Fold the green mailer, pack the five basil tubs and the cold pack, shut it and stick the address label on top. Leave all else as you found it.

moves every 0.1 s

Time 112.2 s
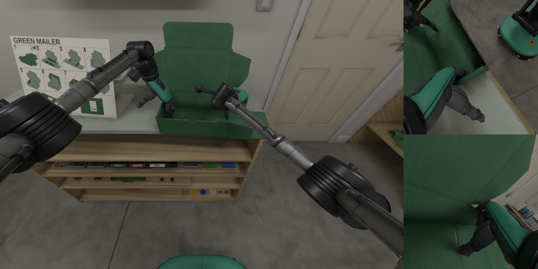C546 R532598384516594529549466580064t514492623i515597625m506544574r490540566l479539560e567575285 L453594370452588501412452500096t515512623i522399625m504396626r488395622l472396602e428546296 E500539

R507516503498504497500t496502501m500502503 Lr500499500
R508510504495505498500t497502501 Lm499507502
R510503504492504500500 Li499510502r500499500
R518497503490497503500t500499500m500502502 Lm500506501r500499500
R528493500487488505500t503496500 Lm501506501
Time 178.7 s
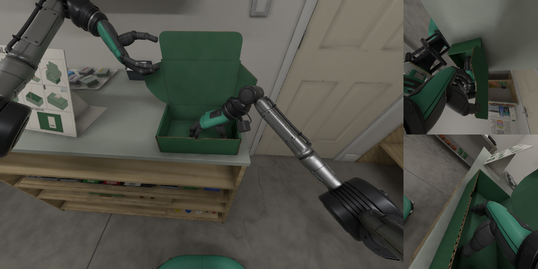C546 R505603340497600503401496513096t515488622i521604625m504606625r487607622l472604602e579582275 L467539368597511520501410543057t515489624i521417625m504417625r488416621l473414609e414539292 E500539

L526504500513499499500
L515504499519499499500
Rm499500503 L505505497524499499500
L500506495526499498500
L499507495527500498500t498499500
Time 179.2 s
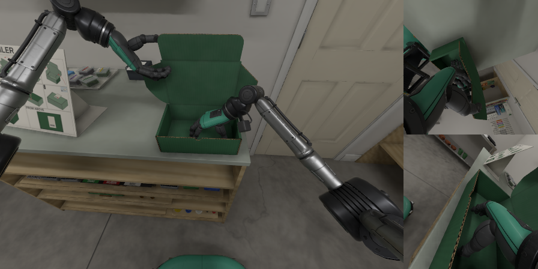C546 R505603340496600503401496513096t515488622i521604625m504606626r487607622l472604602e579582275 L473540365597500524499400506058t518491624i520417625m504417625r488416621l473414609e405551285 E500539

Rm499501502 L499508495527501499500
L499511496528502499500t495498500
L499514497528502499500t493497500
Rm499501501 L499520498527502499500
L499525499524502500500t492496500i503496501e489520476
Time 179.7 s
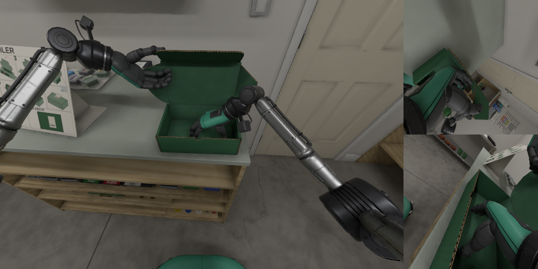C546 R505603340496600503401496513096t515489622i521604625m504606626r487607622l472604602e579582275 L473545361598489518497409459059t518493624i520421625m504417625r488416621l473414609e396562273 E500539

L499531501517502500500t492495500i503494501
L499535504508501500500t493493500i503494500
L500536507497500500500t494492500i503494500
L500534510489498500500t498494500i500502500m500501500r500505500l500505500
Rt502503500 L500529510484498500500t500490500i499506500m500502500r500508500l500508500
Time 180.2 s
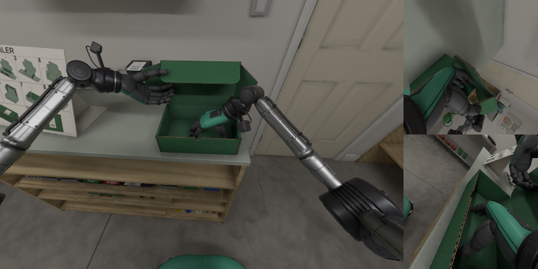C546 R505603340496600503401496513096t515489622i521604625m504606625r487607622l472604602e579582275 L473559362598488518496409458062t515496624i522420626m504418625r488419621l473417609e395568267 E500539

Rt502503501m500501501 L500523510484498501500t501483499i499510499m500504500
L500515508489499501500t501477498i499510498m500505499
L499508505t500496500i500493500m500498500r500493500l500495500
L498501501501500500500
L496494499505500500500t500506500l500495500
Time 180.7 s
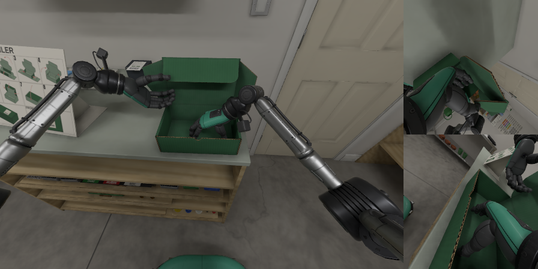C546 R505603340496600503401496513096t515488622i521604625m504606625r487607622l472604602e579582275 L473562362598490520497406466057t514490624i521419626m504418625r488417622l473417609e397568269 E500539

L491485496508501500500l500497500
L484477495508501500500
L471477496502500500500
Rt501504501 L460481498495500500500t501497500
L451486501491500500500
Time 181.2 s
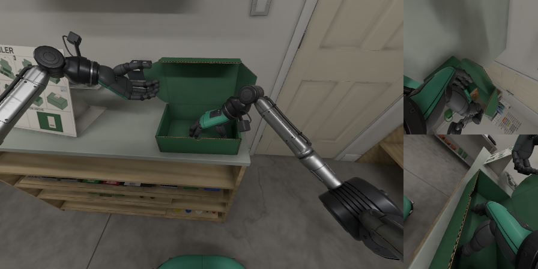C546 R505603340497600503401496513096t516489622i521604625m504606625r487607622l472604602e579582275 L460551359598490519497407463057t515490624i521417626m504417625r488416621l473415609e391564264 E500539

L448489503489499500500
Rm499501502 L456493503490499500500
L468495503493500499500
L483499503496500499500
Rt500504501m498502502 L493501503
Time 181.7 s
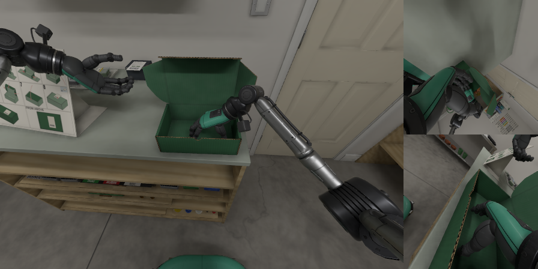C546 R505603340496600503401496513096t516489622i521604625m504606625r487607622l472604602e579582275 L443547359597492521497403475057t515489624i521417626m504417625r488416621l473415609e388559264 E500539

hold
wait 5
Rt501503500
Rm499502501
hold
Rt501504501 L499503503502501501500
